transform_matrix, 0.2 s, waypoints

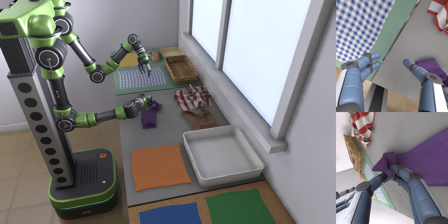R 533 -77 64, 46 58 -67, -42 -52 -74, 0, tips 0 -10 147, 12 2 147, -12 3 147. L 549 178 152, 11 5 -99, 43 -90 0, 48, tips 0 33 145, 12 -32 146, -12 -32 147. Base. Camera 357 -1368 975, 17 78 -60, 97 -22 -1
right matrix: 0.781 -0.422 0.460 0.533 -0.624 -0.524 0.579 -0.077 -0.003 -0.740 -0.673 0.064; gripper: 0.000; thumb: 0.000 -0.010 0.147; index: 0.012 0.002 0.147; middle: -0.012 0.003 0.147
left matrix: 0.896 0.432 0.107 0.549 0.429 -0.902 0.052 0.178 0.119 -0.001 -0.993 0.152; gripper: 0.048; thumb: 0.000 0.033 0.145; index: 0.012 -0.032 0.146; middle: -0.012 -0.032 0.147
base: 0.000 0.000 0.000

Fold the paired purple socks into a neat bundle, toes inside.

right matrix: 0.799 -0.354 0.486 0.517 -0.601 -0.471 0.646 -0.094 0.000 -0.808 -0.589 0.048; thumb: 0.000 0.006 0.139; index: 0.012 -0.009 0.141; middle: -0.012 -0.009 0.141
left matrix: 0.895 0.432 0.107 0.549 0.429 -0.902 0.053 0.179 0.120 -0.001 -0.993 0.152; index: 0.012 -0.032 0.147; middle: -0.012 -0.033 0.147
